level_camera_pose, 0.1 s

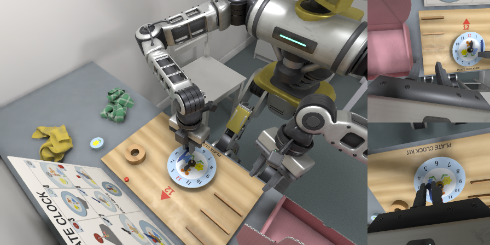R 12 597 395, 0 100 1, 79 0 -61, 14. L 183 507 245, -26 95 -16, -52 0 86, 35. Base. Camera 1387, -1 77 64, 100 1 0
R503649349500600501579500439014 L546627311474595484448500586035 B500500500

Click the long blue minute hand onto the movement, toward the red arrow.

R505649342500600500574500433000
